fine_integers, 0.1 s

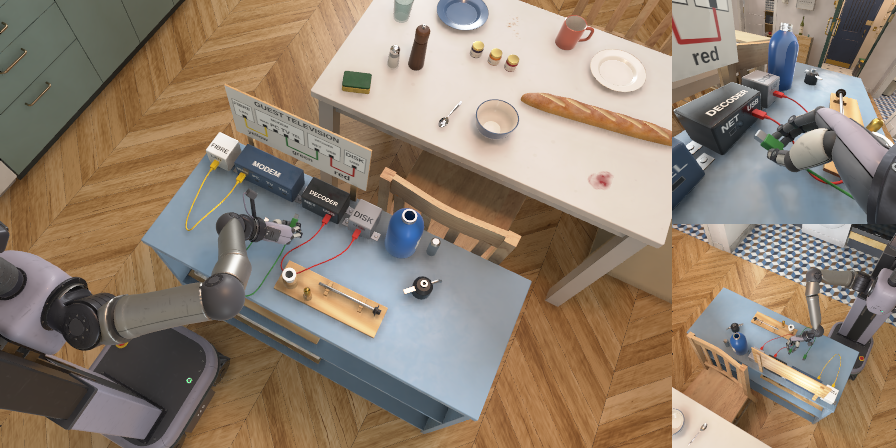R 537 -345 62, 64 0 -77, 0 -100 0, 11, tips 12 28 104, 20 51 105, 5 52 105, -8 37 47. Base. Camera 56 -713 1352, 38 19 -91, 46 -89 1
53691,-34534,6234,-29532,-49,-10685,1061,1218,2798,10436,2044,5087,10536,501,5151,10467,-848,3659,4661,0,0,0

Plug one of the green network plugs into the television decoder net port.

53794,-34798,6126,-29535,-46,-10706,0,1418,4198,10036,1844,4387,10336,501,4551,10267,-845,3585,4639,-2,15,0
